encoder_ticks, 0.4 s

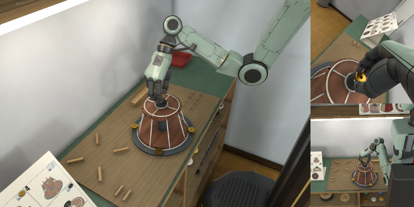R joints -12 11 110 37 -106 -61, 483 212 222, 0 -1 -100, 3 100 -1, 21, tips 20 36 148, 31 77 150, 8 77 149, -13 51 67. Torso joints 841. Base. Camera 105 840 779, 42 -65 -63, -86 -51 -5
1909,2171,3295,2469,840,1358,21,20,36,148,31,77,150,8,77,149,-13,51,67,841,0,0,2048

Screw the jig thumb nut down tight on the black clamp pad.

1918,2163,3288,2486,856,1346,7,19,46,145,30,71,148,7,71,147,-13,51,67,841,0,0,2048
